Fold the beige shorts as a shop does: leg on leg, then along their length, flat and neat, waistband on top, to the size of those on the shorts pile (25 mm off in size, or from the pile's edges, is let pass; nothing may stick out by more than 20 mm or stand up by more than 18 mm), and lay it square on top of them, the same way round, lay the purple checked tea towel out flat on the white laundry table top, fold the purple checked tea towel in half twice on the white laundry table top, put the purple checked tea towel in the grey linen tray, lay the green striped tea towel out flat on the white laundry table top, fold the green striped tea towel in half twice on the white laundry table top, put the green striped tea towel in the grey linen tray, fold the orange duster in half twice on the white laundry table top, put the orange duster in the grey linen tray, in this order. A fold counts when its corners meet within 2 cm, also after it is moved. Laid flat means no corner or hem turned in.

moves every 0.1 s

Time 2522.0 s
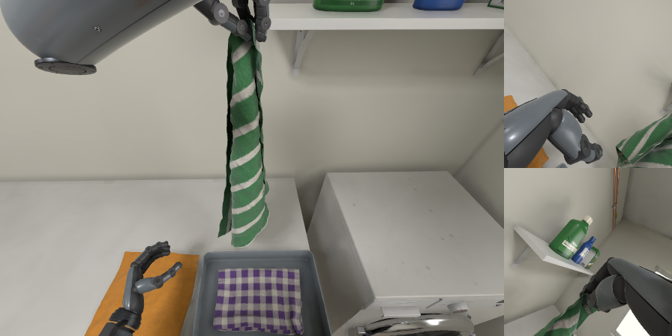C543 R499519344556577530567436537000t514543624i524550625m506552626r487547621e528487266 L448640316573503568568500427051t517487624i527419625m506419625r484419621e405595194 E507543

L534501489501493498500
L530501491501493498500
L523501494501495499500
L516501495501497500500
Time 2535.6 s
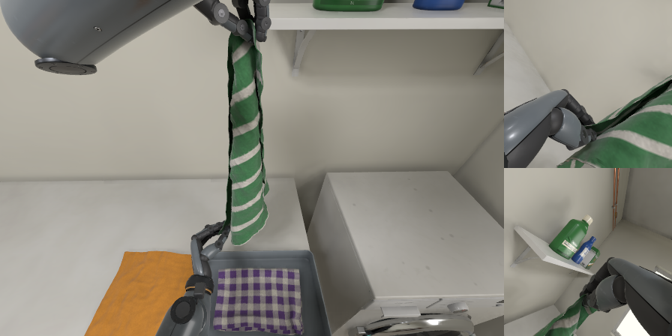C543 R499519344556577530567436537000t514543624i524550625m506552626r487547621e528487266 L481633334566500575575500434000t517462624i524448625m506446625r487445621e441614199 E507543

Lt500497500i500503500m500505500r501506500
Lt500499499m500504500r500505500
Lt500497499
Lt501486496i499508497m500502498
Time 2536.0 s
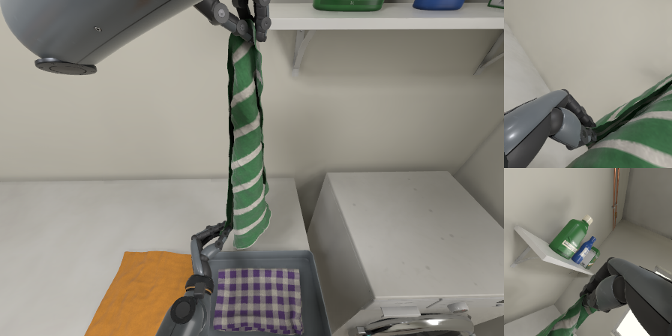C543 R499519344556577530567436537000t514543624i524550625m506552626r487547621e528487266 L481633334566500575575500434000t516464624i524449625m506450625r487452621e441614199 E507543

Lt503475491i499513495m500504497
Lt505466485i499518492m500507496
Lm500508496
hold
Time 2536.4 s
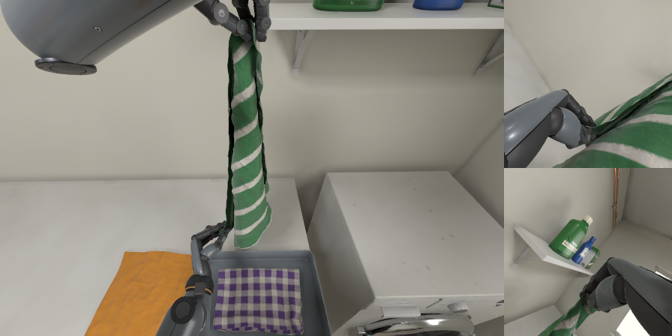C543 R499519344556577530567436537000t514543624i524550625m506552626r487547621e528487266 L481633334566500575575500434000t516461624i524448625m506450624r487452621e441614199 E507543

Lt505469486
hold
hold
hold
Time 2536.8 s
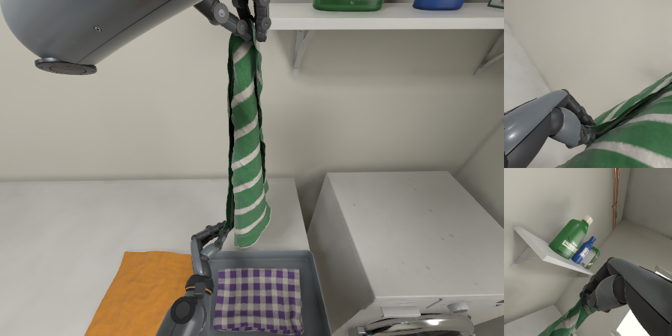C543 R499519344556577530567436537000t514543624i524550625m506552626r487547621e528487266 L481633334566500575575500434000t515460624i524448625m506450624r487452621e441614199 E507543

hold
hold
hold
hold
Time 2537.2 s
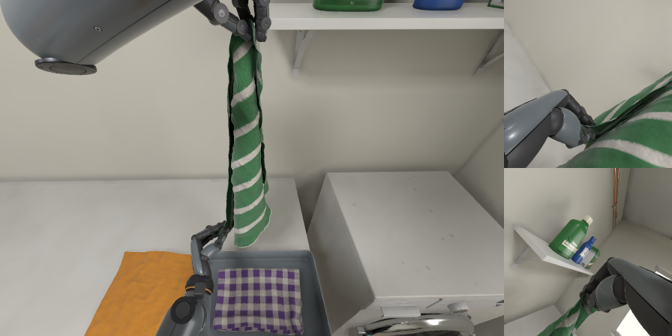C543 R499519344556577530567436537000t514543624i524550625m506552626r487547621e528487266 L481633334566500575575500434000t515460624i524448625m506450624r487452621e441614199 E507543

hold
hold
hold
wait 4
Le498500501
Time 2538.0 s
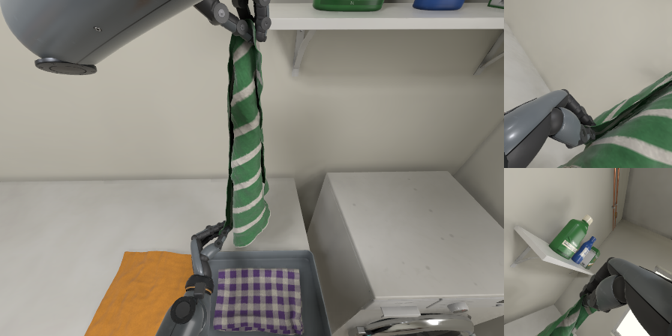C543 R499519344556577530567436537000t514543624i524550625m506552626r487547621e528487266 L481633334566500575575500434000t515460624i524448625m506450624r487452621e441614199 E507543

Le490501503
Le483502506
Le480502507
R500500500500499500500 L496498502500502501500e480501507
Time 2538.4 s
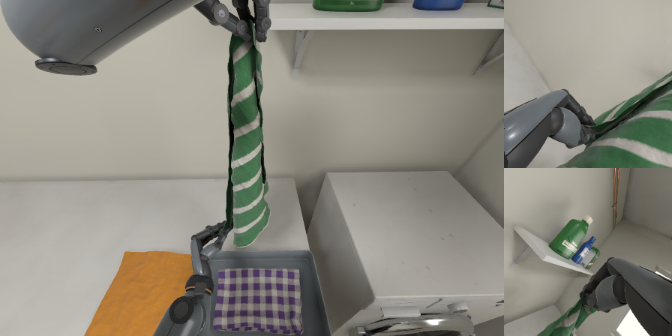C543 R499519344556577530567436537000t514543624i524550625m506552626r487547621e528487266 L481633333566500575575500434000t515460624i524448625m506450624r487452621e435615201 E507543

R500500500501498500500 L493495503501504503500e481499506
R501499499501497500500 L489492504501506506500e479498505
R501499498501495499500 L485490505502508508500e473497507
R501499499501494499500 L484488506503509508500e464494512
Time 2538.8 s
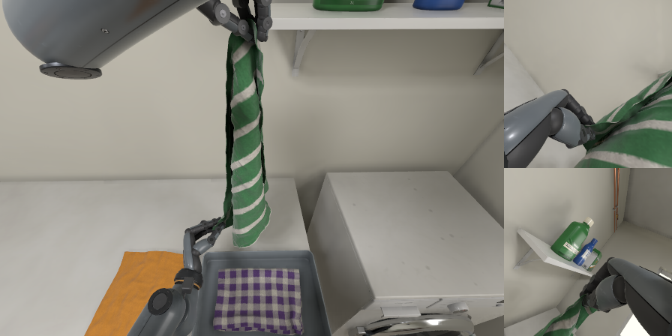C543 R499519344555576534564435540000t514543624i524550625m506552626r487547621e530485264 L477630335572504569569507428000t515460624i524448625m506450624r487452621e425614204 E507543

R501500499500494499500 L483488507503509508500e456490518
R501500500500494500500 L483488508502509508500e453487521
R501500500501495500500 L484488508502509508500e456484521
R502500500501495499500 L485488508502510509500e460481521
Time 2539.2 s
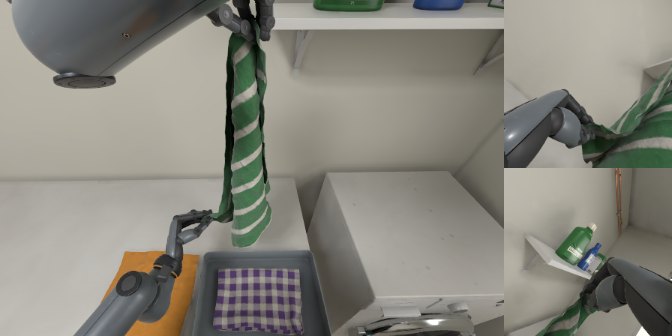C543 R500519344552575540560434545000t514543624i524550625m506553626r487547621e535483263 L470625338580511559557518419000t515460624i524448625m506450624r487452621e405609213 E507543

R503500499501494499500 L486488508503509509500e466480519
R504500499501494500500 L486488507504507509500e476484514
R504500499501494500500 L487487507505505509500e486489507
R504501500501494500500 L487488507506503510500
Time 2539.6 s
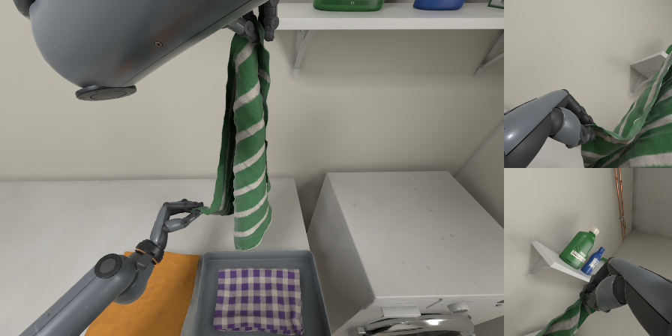C543 R501519344549574546555433550000t514543624i524550625m506553626r487547621e539481261 L464620341584520550544530415000t515460624i524448626m506450624r487452621e394602219 E507543

R504502501501494500500 L487488507507502510500
R504503502502493500500 L488489507507502510500
R504503502502493501500 L488489508507502510500
R505505502501493501500 L488488508507502510500
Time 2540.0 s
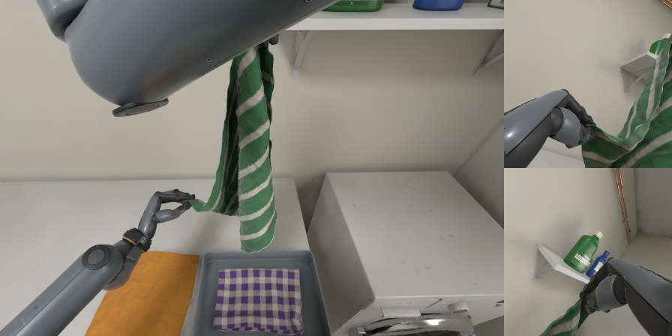C543 R502520345544573552550432553000t514543624i524550625m506553626r487547621e545479260 L458616344582527550535545418000t515460624i524448625m506450624r487452621e393601220 E507543

R506506502501493500500e518500504 L487488508508502510500
R507506503501494500500e519502507 L488488508508502509500
R507507504501494500500e519503507 L488488508507502509500
R507508504501493500500e520503507 L488487508507502510500
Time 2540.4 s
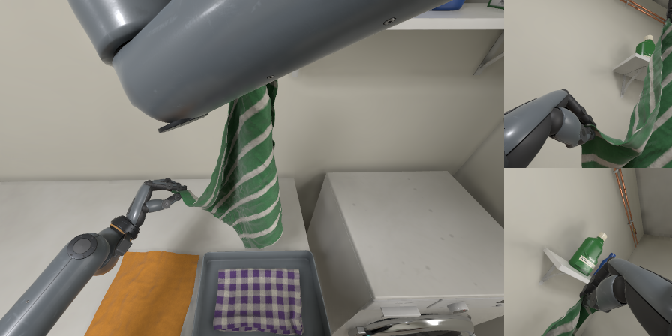C543 R505523347539572557544431557000t514543624i524550625m506553626r487547621e552480262 L452610348579533551524559423000t515460624i524448625m506450624r487452621e397605220 E507543

R507508503501493501500e520504507 L488487508507502510500
R507508503502494501500e520505506 L487486508507502510500
R508509503502494500500e519505506 L487486508507502510500
R509509503501493500500 L488485509507502510500
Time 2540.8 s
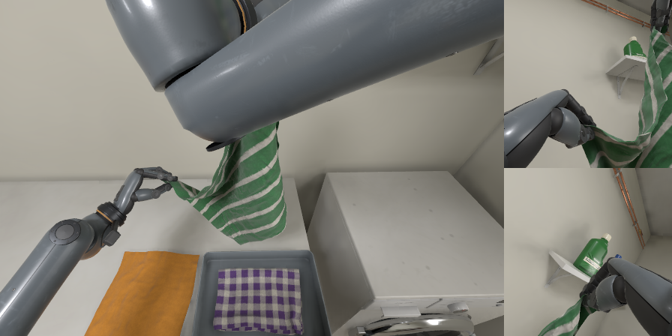C543 R508527349532571563539430560000t514543624i524550625m506553626r487547621e561482265 L447604352575540552512570429000t515460624i524448625m506449624r487452621e397607223 E507543

R509510503501492501500 L487484509506501510500
R511513503501492502500 L486483509504499511500
R513516504501491502500 L485482509502497512500e469468509
R514519504501491502500 L485479509501496512500e463456509
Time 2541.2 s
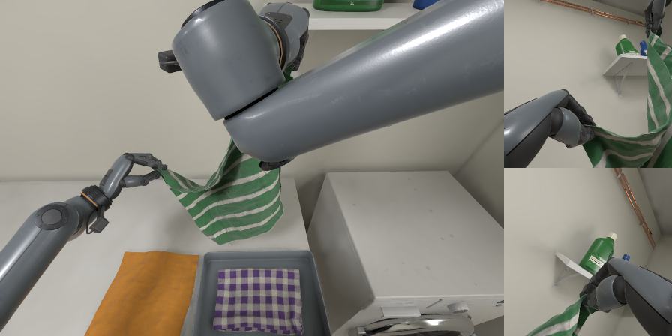C543 R512532350522571567532430563000t514543624i524550625m506553626r487547621e571484265 L440597356567549556500575434000t515459624i524448625m506449624r487452621e390600227 E507543

R515522504501491503500 L485478509502496512500e465450510
R516524504501491503500 L486478510502497512500e477462509
R517526504501491503500 L487478510502497512500e493489507
R518528504500490503500e534522507 L487479510502496511500
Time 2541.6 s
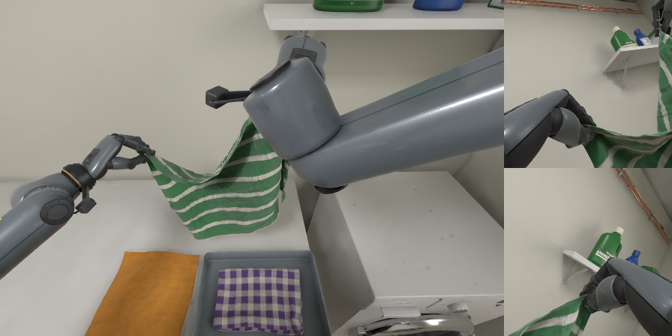C543 R518541352512570570527430566000t513543624i524549625m506553626r487547621e582489266 L434589360556558559490576435000t515459624i524448625m506449624r487452621e380585231 E507543

R518528504500490502500e537528509 L487480509502496511500
R518528504500492502500e535531508 L488482509499494509500
R518530503499493502500e534535507 L488483510497491505500
R517531503499493502500e533535503 L489484510495490503500
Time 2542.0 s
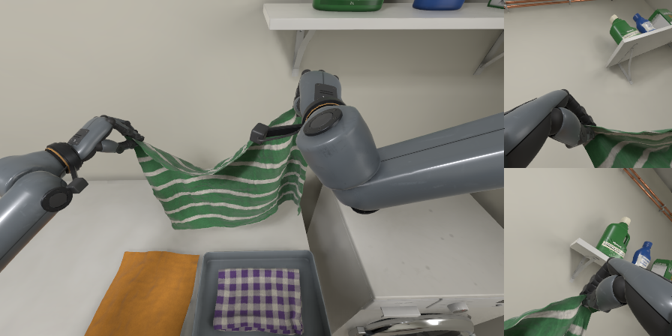C543 R526556354499571570520431570000t513543624i524549625m506553626r487547621e598503269 L427580365541566563485573434000t515459624i524448625m506449624r487452621e383593236 E507543

R517532503498493502500e529533499 L491485509495490502500
R517531503498494502500e525531497 L493486508495491502500
R515527503499495502500e519524496 L494488506496493502500
R511521502499496501500e514518496 L495491504497494501500
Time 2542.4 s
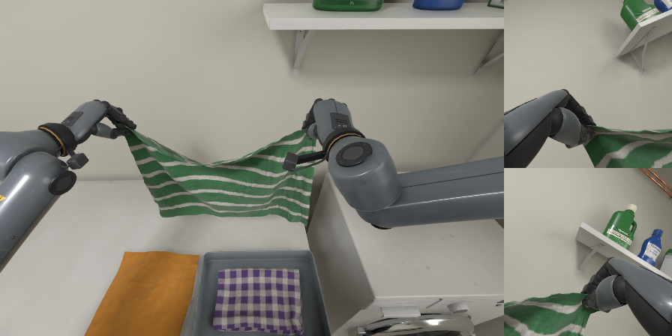C543 R532568355491572568515433573000t513543624i524549625m506553627r487547621e608515268 L424575368532571563492568427000t515459624i524448625m506450624r487452621e385596243 E507543

R507514501e511517498 L496494503498495501500
R503508500499499500500e507512499 L498497502
hold
hold
